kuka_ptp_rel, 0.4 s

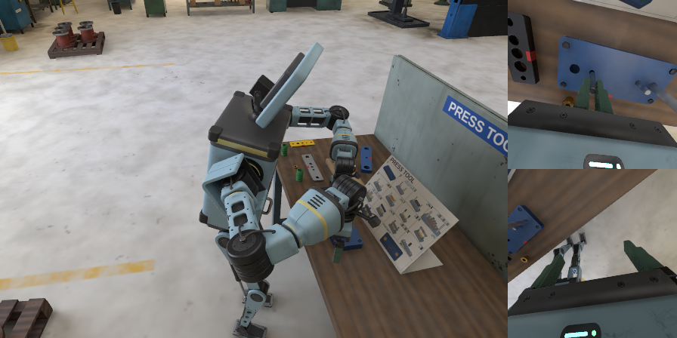R joints 131 73 -101 121 108 -101 50, 345 -350 317, 0 1 -100, 0 -100 -1, 110. L joints 94 29 -100 114 79 -80 109, 364 88 92, 0 -1 -100, 38 -93 1, 11. Torso joints 505. Base. Camera 250 -1042 1087, -18 78 -60, 97 23 0

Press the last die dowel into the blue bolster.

L: PTP_REL {A1 -0.75, A2 -0.36, A3 -0.62, A4 -0.60, A5 -0.99, A6 0.17, A7 0.02}
L: GRIP(0.0)
